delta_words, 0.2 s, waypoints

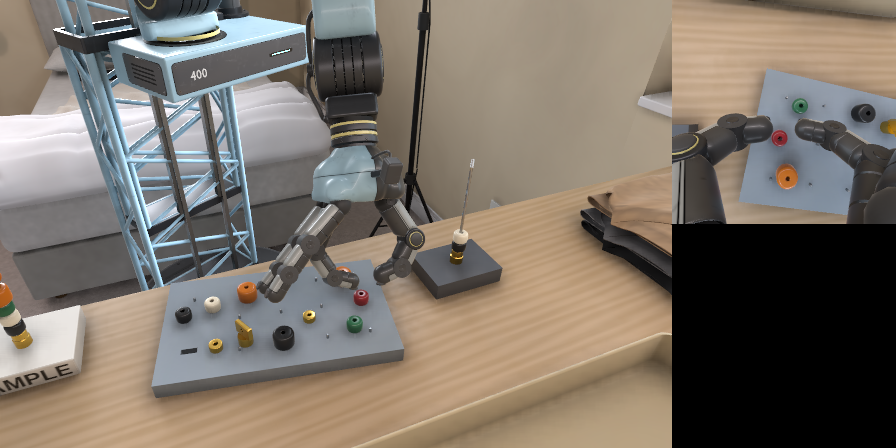R 34 395 445, 8 85 -52, -94 -11 -32, 21, tips 0 -23 158, 30 124 157, 0 21 160, -30 125 157. Camera 466, -1 56 83, 100 2 0

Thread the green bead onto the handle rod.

R left 16 down 8 near 27 cw 6 open 1t500500500i500500500m500500500r500500500
